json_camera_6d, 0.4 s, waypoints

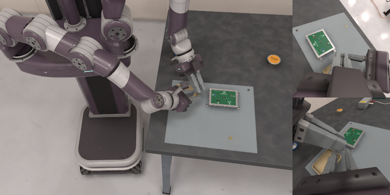R 190 -4 1127, 75 -10 65, 53 68 -51, 25. L 203 -35 1099, 41 87 27, -78 49 -39, 12. Camera 999, -6 -55 -83
{"right": {"position": [0.190, -0.004, 1.127], "rotation": [0.389, -0.729, -0.563, 0.530, 0.677, -0.510], "gripper": 0.025}, "left": {"position": [0.203, -0.035, 1.099], "rotation": [0.474, 0.045, -0.879, -0.778, 0.489, -0.395], "gripper": 0.012}}

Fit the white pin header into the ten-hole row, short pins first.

{"right": {"position": [0.189, -0.005, 1.128], "rotation": [0.389, -0.729, -0.563, 0.530, 0.677, -0.510], "gripper": 0.024}, "left": {"position": [0.202, -0.025, 1.110], "rotation": [0.474, 0.045, -0.879, -0.778, 0.489, -0.395], "gripper": 0.012}}
